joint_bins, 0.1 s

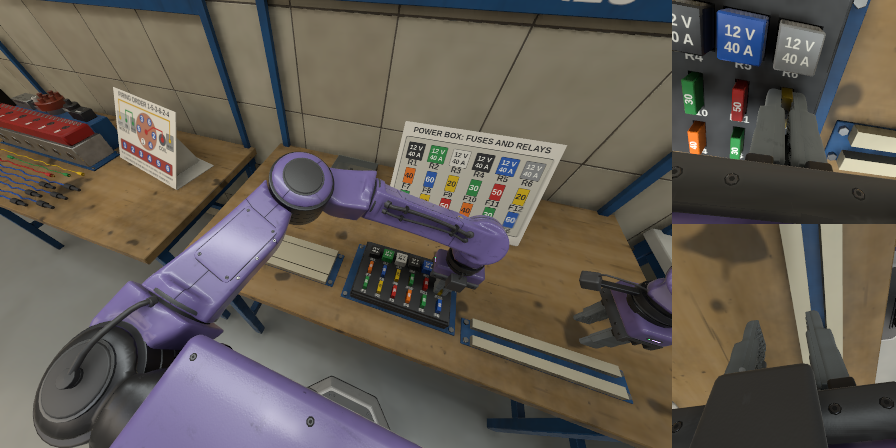R joints 159 56 5 112 -45 -73 132, 443 -387 115, 0 0 -100, -100 -4 0, 38. L joints 101 -7 68 74 -48 -84 -77, 456 -117 59, 0 1 -100, 4 -100 -1, 8. Torso joints 732. Base. Head 22 51. Camera 121 29 623, 58 24 -78, 38 -92 0

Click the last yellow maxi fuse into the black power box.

128 128 128 128 128 128 128 103 128 129 128 129 127 130 128 59 128 128 128 128 128 128
